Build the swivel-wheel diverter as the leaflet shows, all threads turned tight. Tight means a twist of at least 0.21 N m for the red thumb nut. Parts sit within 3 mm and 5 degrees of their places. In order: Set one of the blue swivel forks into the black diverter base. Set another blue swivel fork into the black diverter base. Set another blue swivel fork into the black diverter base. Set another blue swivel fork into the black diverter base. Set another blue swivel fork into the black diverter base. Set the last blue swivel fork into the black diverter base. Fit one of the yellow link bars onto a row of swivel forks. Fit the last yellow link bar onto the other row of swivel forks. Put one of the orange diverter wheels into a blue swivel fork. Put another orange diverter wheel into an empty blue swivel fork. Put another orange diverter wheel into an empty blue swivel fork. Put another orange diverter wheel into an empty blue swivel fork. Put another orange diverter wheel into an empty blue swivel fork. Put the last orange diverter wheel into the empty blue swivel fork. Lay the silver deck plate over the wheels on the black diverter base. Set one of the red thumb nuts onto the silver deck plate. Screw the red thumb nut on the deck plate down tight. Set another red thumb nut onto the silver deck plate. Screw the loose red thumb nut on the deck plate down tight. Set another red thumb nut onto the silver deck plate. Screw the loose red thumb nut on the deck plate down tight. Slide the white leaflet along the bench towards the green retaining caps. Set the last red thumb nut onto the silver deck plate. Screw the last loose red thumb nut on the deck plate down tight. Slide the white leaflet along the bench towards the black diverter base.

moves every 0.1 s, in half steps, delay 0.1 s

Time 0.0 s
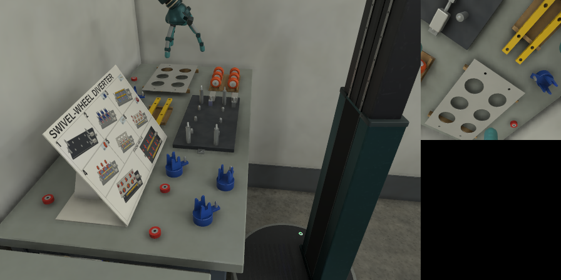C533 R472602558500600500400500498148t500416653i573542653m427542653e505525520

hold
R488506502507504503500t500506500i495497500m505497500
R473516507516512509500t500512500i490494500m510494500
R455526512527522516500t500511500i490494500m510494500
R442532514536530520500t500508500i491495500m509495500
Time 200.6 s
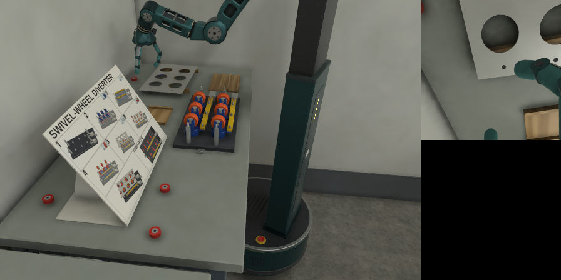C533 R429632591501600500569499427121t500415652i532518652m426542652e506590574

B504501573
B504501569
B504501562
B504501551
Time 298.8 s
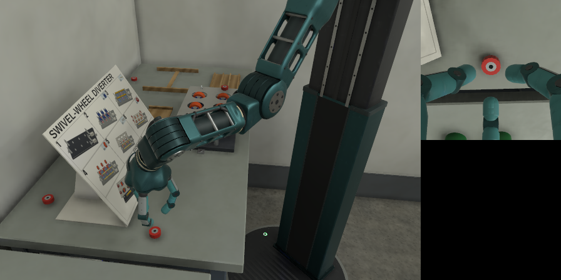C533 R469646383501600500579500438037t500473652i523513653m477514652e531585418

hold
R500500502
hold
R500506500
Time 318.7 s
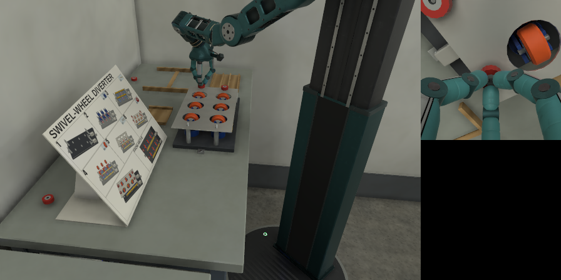C533 R492635555499600500407499464007t500487653i510506652m491505652e522570502

R502494502502458498500i503502502m495503502
R502496500502418498500
R504498497502396498500i500500499m501500499
R504498497502390500500m502499498
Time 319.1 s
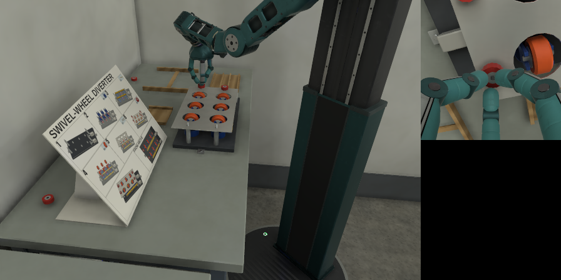C533 R492634555499600499428499430012t500487652i512507654m486508654e525577497

R504498497502390500500m502499498
R502500500502390500500
R500502502500390500500i500500499
R500504502500398500500
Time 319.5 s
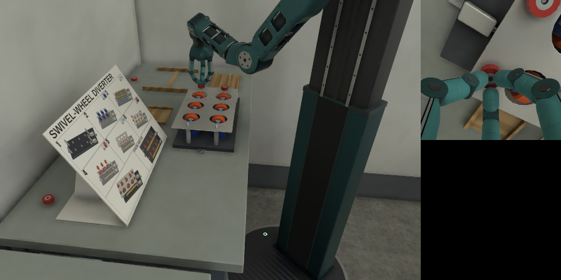C533 R492634555500600500500500400009t500487652i511507653m488507652e535587490

R502514502502436500500
R502526500502482500500
R502522498500540500500
R502522498498586500500i500500501m500500501
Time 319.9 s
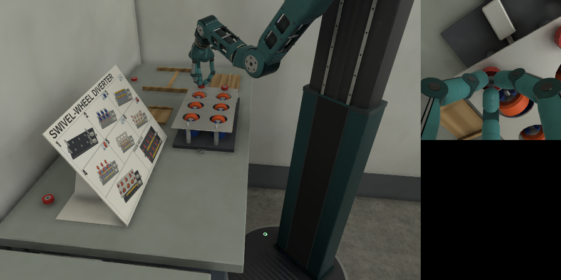C533 R492635555499600501534501406009t500487652i511506651m489507651e540590488

R500522500496608499500
R498522500498612498500m500500502
R498522500500612498500i501501502
R498522502500612498500
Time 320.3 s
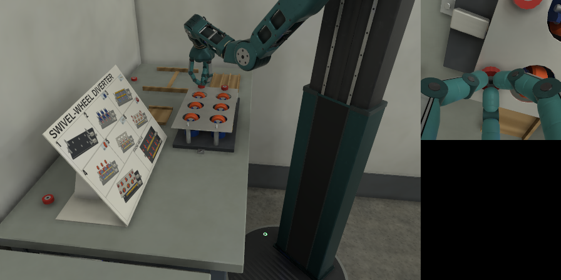C533 R492635555498600500461500408008t500487652i511506651m490506651e533585491

R498522502498614498500i501501503m499501502
R500518502497606496500
R500506502499568496500
R500494502499522496500m497501502
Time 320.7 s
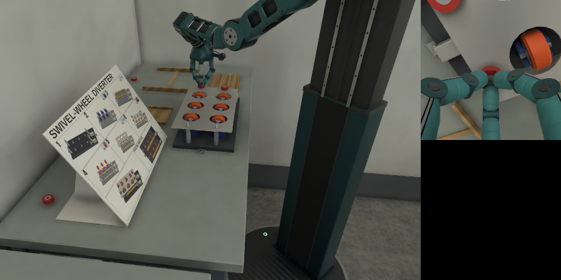C533 R492635555499600500409499459007t500487652i510506652m490506652e523573500

R500494502500464498500i502501502
R502496500502418500500
R504496497502396500500i500500499m500500499
R504496497502390500500
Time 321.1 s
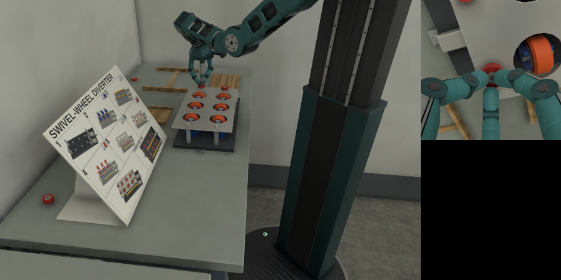C533 R492634555499600500428499431010t500487652i512507654m488507654e525577497

R502498500502390500500
R502502500502390500500
R502502502502390500500
R502504502502398500500
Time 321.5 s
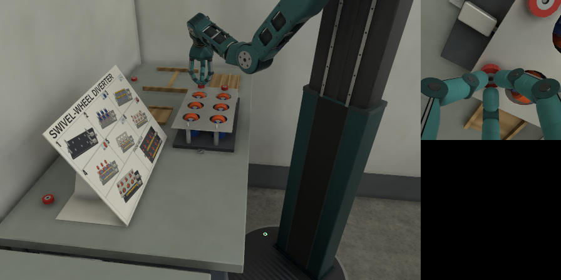C533 R492634555500600500500500400009t500487652i511507653m489507652e535587490

R502514502500436500500
R502526500500482500500
R500524498500540500500
R500524498498584498500
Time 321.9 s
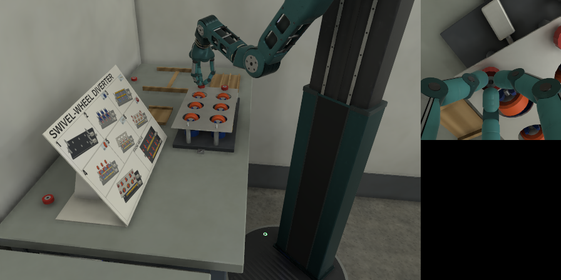C533 R493635555499600501534501406009t500487652i511506652m488507652e540590489

R498522498496608499500m501500501
R498522500498614498500
R498522500500614498500
R498522500500614498500
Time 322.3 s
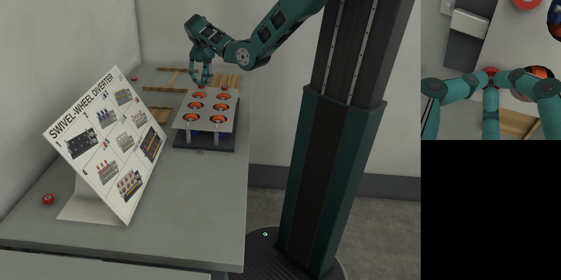C533 R493635555499600500461500408009t500487652i511507652m489506652e533585491

R498522502500612498500
R498520502500606498500
R501506504499568496500i500500502
R501494504499520496500m499501502
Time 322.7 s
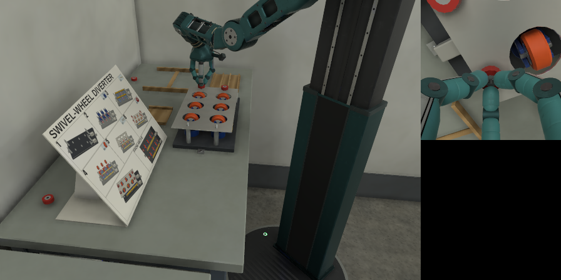C533 R492635555498600501409499459008t500487653i511506652m490506652e523573500

R501492504500464498500
R502496500500418500500m499500500
R503496495502396500500i500500499m500500499
R503496495502392500500
